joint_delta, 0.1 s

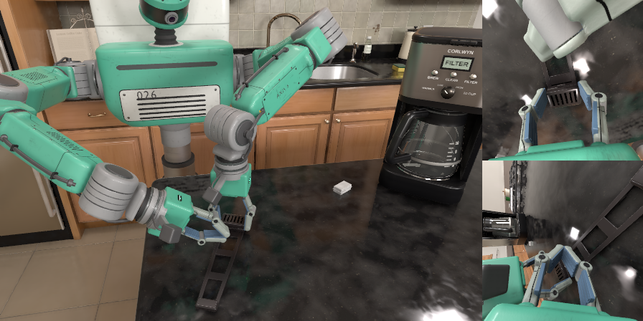R joints 100 13 64 68 -12 -37 12, 619 72 54, 3 84 -54, 1 -54 -84, 0. L joints 117 13 53 85 -59 -66 33, 552 103 23, 0 0 -100, -40 -92 0, 53. Torso joints 281. Base. Camera 1084 8 460, -86 19 -47, 21 98 0

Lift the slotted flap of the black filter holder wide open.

R466498513489476507491500 L499500499501499501500490 B500500500
